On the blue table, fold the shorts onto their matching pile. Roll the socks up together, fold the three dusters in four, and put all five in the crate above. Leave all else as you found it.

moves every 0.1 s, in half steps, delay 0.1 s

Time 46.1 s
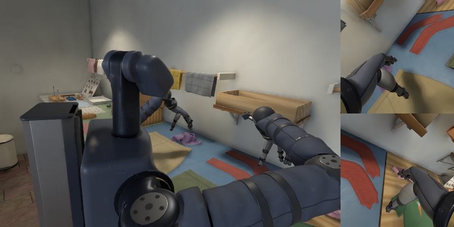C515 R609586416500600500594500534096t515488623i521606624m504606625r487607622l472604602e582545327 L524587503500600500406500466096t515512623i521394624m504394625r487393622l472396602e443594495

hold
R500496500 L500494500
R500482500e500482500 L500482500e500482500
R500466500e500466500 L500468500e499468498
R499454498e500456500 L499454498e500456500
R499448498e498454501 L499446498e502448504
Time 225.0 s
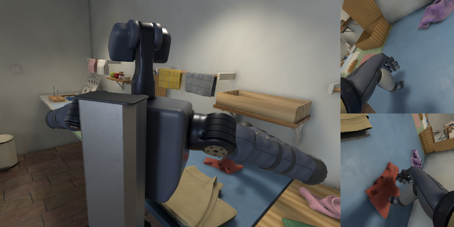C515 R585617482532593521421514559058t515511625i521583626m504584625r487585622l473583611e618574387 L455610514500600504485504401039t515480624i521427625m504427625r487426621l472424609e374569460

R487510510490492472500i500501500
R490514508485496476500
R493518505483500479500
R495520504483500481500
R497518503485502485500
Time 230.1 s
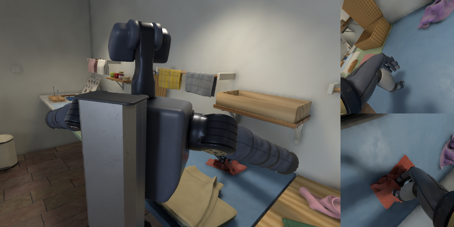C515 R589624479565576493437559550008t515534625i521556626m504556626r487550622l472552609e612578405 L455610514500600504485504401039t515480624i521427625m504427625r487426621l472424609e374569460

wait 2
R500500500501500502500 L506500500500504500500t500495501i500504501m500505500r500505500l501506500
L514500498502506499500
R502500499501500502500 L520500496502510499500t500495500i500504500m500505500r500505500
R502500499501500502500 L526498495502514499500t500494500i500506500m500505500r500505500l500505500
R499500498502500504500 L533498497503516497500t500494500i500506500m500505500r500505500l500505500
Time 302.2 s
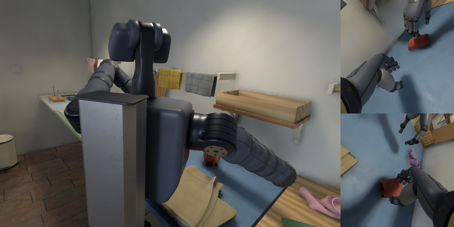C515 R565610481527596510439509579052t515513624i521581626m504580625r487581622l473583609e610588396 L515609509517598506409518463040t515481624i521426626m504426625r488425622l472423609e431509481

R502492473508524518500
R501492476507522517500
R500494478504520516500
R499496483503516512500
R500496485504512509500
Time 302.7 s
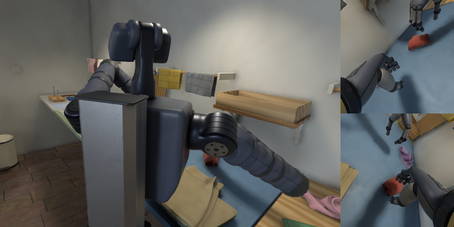C515 R564608475513598512456495590052t515513624i521581626m504580625r487581622l473583609e612588386 L515608509517598506409518463040t515481624i521426626m504426625r488425622l472423609e431509481

R500496489503510507500
R501498491502508504500
R500500496501504502500
hold
hold
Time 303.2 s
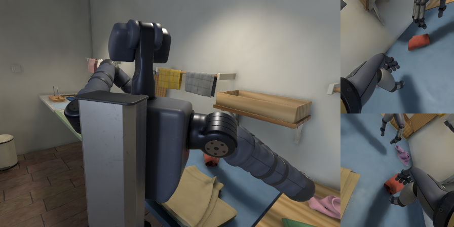C515 R564607473510599513463491593052t515513624i521581626m504580625r487581622l473583609e612587382 L515609509517598506409518463040t515481624i521426626m504426625r488425622l472423609e431509481

hold
B500500503
B499500509
B497500519
R498498501 B495500529
B494500538
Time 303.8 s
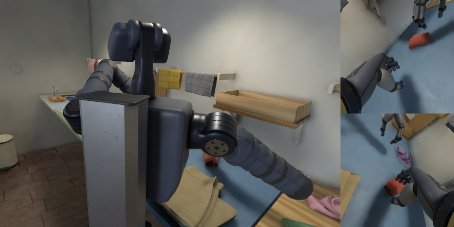C515 R561607475509599513459492591052t515513624i521581626m504580625r487581622l473583609e611587388 L510609509516598507410518460040t515481624i521426626m504426625r488425622l472423609e425509477

R496498500 L496498500 B492500547
B491500555
B490499561
B489499567
R498500501500498500500 B488499571
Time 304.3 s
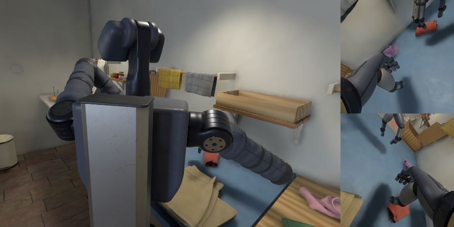C515 R537607484506599515442492581052t515513624i521581626m504580625r487581622l473583609e605588411 L481608507514598510420518442040t515481624i521426626m504426625r488425622l472423609e403509457

B488499575
L499500498 B488499578
B488499579
B487499579
B487499578
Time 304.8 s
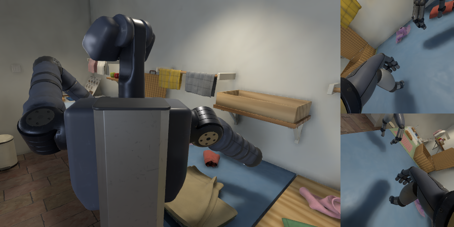C515 R502607489502599516420492560052t515513624i521581626m504580625r487581622l473583609e588588439 L441609494511598514441518422040t515481624i521426626m504426625r488425622l472423609e382509423

B488499575
B489499571
B489499567
B490499561
B491499553
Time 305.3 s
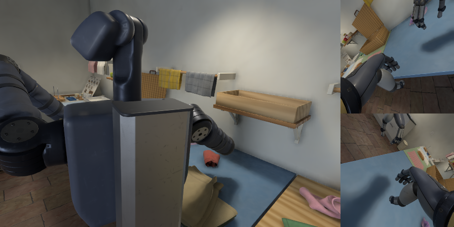C515 R472607484498599516408492538052t515513624i521581626m504580625r487581622l473583609e570588455 L412609474507598516462518409040t515481624i521426626m504426625r488425622l472423609e373509395

R502500499 B493499545
R503500501 L501500502 B494499537
L502500504 B496499529
B497500519
R503500501500502500500 B499500509
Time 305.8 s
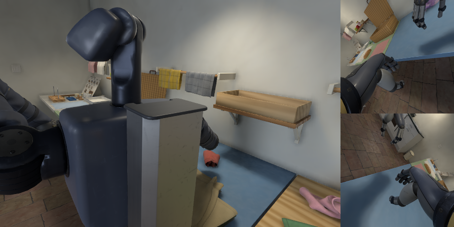C515 R453607477495599515403492521052t515513624i521581626m504580625r487581622l473583609e554587465 L395608457504598517478518404040t515481624i521426626m504426625r488425622l472423609e371509371

L503500501 B503500502
B512500500
B523500501
B534500502
B544500502
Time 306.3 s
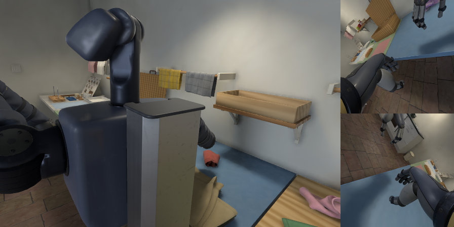C515 R449607482495599516403491522052t515513624i521581626m504580625r487581622l473583609e549587472 L391608461504598518479518404040t515481624i521426626m504426625r488425622l472423609e365509378

B552500502
B557500502
B562500502
B565500501
B565500500
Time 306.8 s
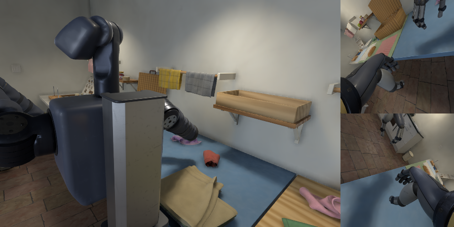C515 R428607505495599515403491521052t515513624i521581626m504580625r487581622l473583609e527587497 L371608484504598517479518404040t515481624i521426626m504426625r488425622l472423609e344509402

B564500500
B561500500
B555500500
B548500500
B541500500
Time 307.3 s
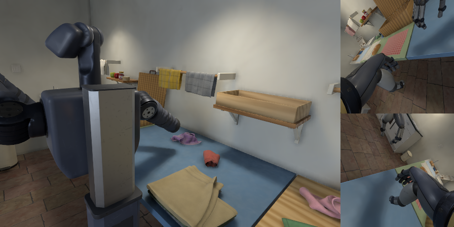C515 R406607531495599515403492521052t515513624i521581626m504580625r487581622l473583609e506587521 L349609510504598517479518404040t515481624i521426626m504426625r488425622l472423609e323509426

R503498497 B531500500
B520500500
B509500500
B502500496
B501500489
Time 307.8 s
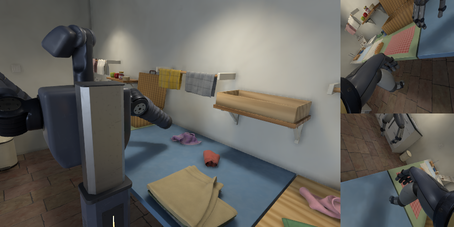C515 R398607540495599515403492521052t515513624i521581626m504580625r487581622l473583609e500587528 L340609519504598517479518404040t515481624i521426626m504426625r488425622l472423609e317509434

B502500480
L500502504 B503500472
B504500465
R503500501 L503500501 B506500458
B507500452
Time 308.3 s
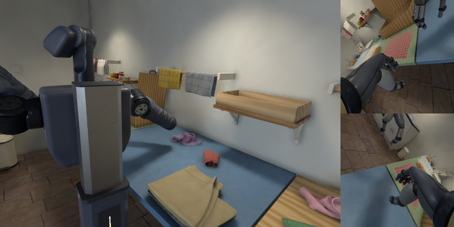C515 R409607544496599516405492530052t515513624i521581626m504580625r487581622l473583609e511587522 L350609528506598517470518406040t515481624i521426626m504426625r488425622l472423609e318509449

R502500499 B507500446
L501500502 B508500440
B509499435
B510499430
B510499427
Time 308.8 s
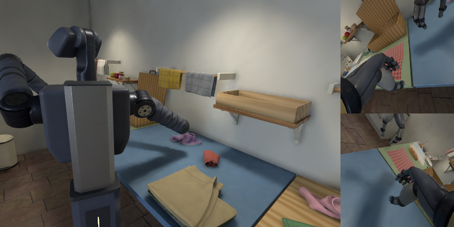C515 R436607549500599516414492551052t515513624i521581626m504580625r487581622l473583609e531587504 L375609548509598515450518415040t515481624i521426626m504426625r488425622l472423609e326509479

B510499424
R502500499 L502500499 B511499421
B511499419
B511499419
B511499419
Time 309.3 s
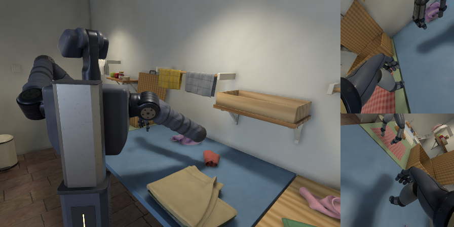C515 R472607548505599515434492574052t515513624i521581626m504580625r487581622l473583609e550587476 L414609565513598512427518434040t515481624i521426626m504426625r488425622l472423609e347509513

B511499420
B511499421
B510499424
B510499427
B509499431
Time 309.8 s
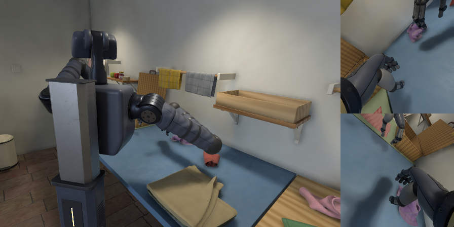C515 R504607537509599513456492590052t515513624i521581626m504580625r487581622l473583609e558587450 L452609569516598508412518457040t515481624i521426626m504426625r488425622l472423609e370509535

B509499435
B508499440
R498498501 L498498501 B507499446
B506499453
B506499460
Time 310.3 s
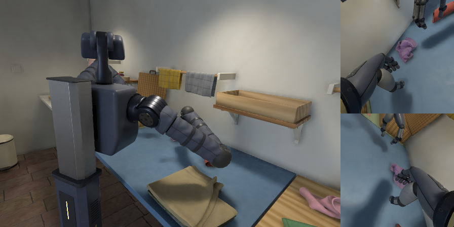C515 R529607519512599511481492598052t515513624i521581626m504580625r487581622l473583609e559587419 L488608564517598503403518481040t515481624i521426626m504426625r488425622l472423609e402509553

L497500499 B505499467
B503499475
R498500501 L498500501 B502499482
R496500502 L496498502 B501499490
hold
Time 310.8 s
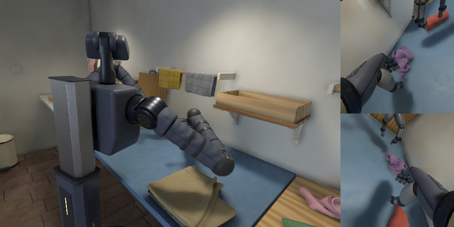C515 R538607510513599510491492599052t515513624i521581626m504580625r487581622l473583609e558587410 L501608559518598501402518491040t515481624i521426626m504426625r488425622l472423609e413509556

hold
hold
hold
B500500500
hold
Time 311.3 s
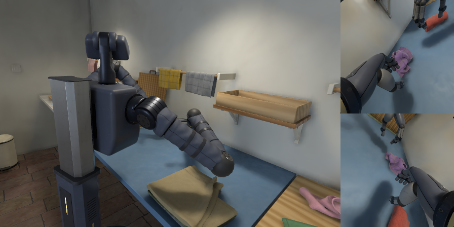C515 R538607510513599509491492599052t515513624i521581626m504580625r487581622l473583609e558587410 L501608559518598501402518491040t515481624i521426626m504426625r488425622l472423609e412509556

hold
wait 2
L510500502501500502500t500499500i500501500r500504500l500504500
L520500507499500503500t500492499i500505499m500502500
L534502509498498505500t500497500i500504500m500503500
L545502514499498507500t500494499i500504499m500502500
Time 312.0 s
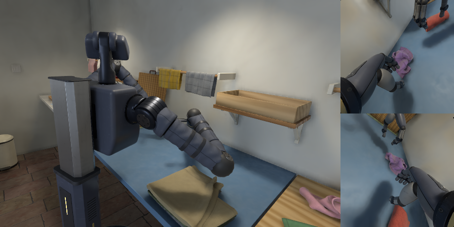C515 R538607510513599509491492599052t515513624i521581626m504580625r487581622l473583609e558587410 L504609560516599501402516491035t515477624i521429625m504427625r488429622l472427609e417510555

L551504513499498509500t501485497i500508498m500504499
L554504514501498508500t500499500i500501500m500501500
L554506514501498508500t500494499i500503500m500502500
L553512512499498509500t499509502i500495501m500500501e552526485
L551518513499498509500e547538489
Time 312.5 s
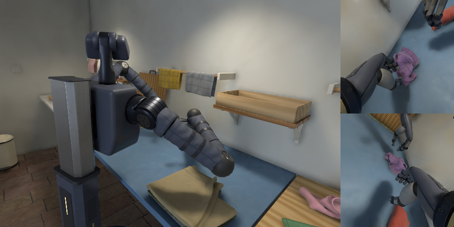C515 R538607510513599509491492599052t515513624i521581626m504580625r487581622l473583609e558587410 L516610564509600501401509489024t515470623i521433625m504430625r488429622l472427609e429512551

L548524510499498509500e542544491
L540528507500498506500e534544494
L533530506500500504500e525546498
L521526504e517538499
L512516504501500502500e511524500
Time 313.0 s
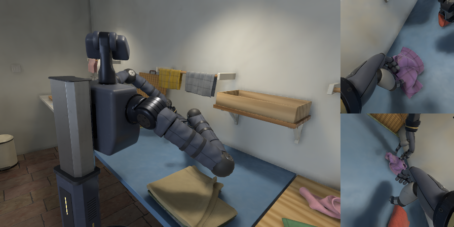C515 R538607510513599510491492599052t515513624i521581626m504580625r487581622l473583609e558587410 L528617566501600500401501488032t515476624i521430625m504430625r488429622l472427609e440524549

L505506502
hold
hold
L500500500
L500502500
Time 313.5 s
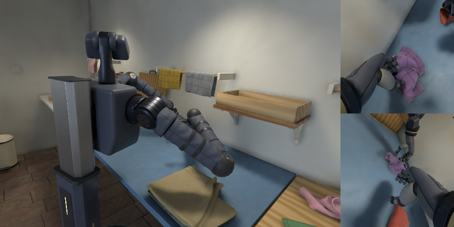C515 R538607510513599509491492599052t515513624i521581626m504580625r487581622l473583609e558587410 L530619567500600500401500488032t515476624i521430625m504430625r488429622l472427609e441527549

L500504500
L498508501
L498512501
L496514502e494514507
L496514502e494514507
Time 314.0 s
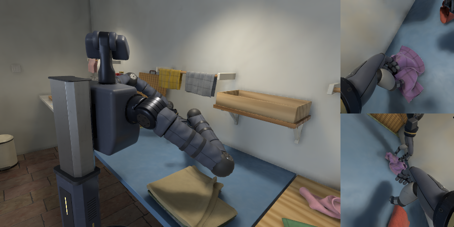C515 R538607510513599509491492599052t515513624i521581626m504580625r487581622l473583609e558587410 L530621567500600500401500488032t515476624i521430625m504430625r488429622l472427609e441530550

L496514502e496514506
L498512501e498514505
L500510500e496508502
L500504500e501506502
Le499504503
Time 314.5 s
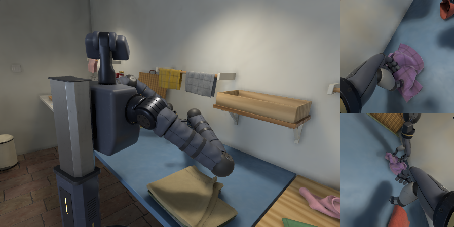C515 R538607510513599509491492599052t515513624i521581626m504580625r487581622l473583609e558588410 L529624567500600500401500488032t515476624i521430625m504430625r488429622l472427609e440533551

hold
hold
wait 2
Lt500495500i500503500m500504500r500505500l500504500
Li500504500m500505500l500505500
Lt500495500m500505500r500505500l500505500
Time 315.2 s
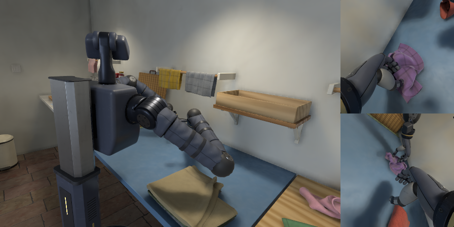C515 R538607510513599509491492599052t515513624i521581626m504580625r487581622l473583609e558587410 L529624567500600500401500488026t515473624i521432625m504433625r488433622l472430609e440533551

Lt500496500i500504500m500505500r500505500l500505500
Lt500496500i500504500m500505500r500505500l500505500
Lt500496500i500504500m500505500r500505500l500505500
Lt500496500i500504500m500505500r500505500l500505500
Lt500496500i500504500m500505500r500505500l500505500
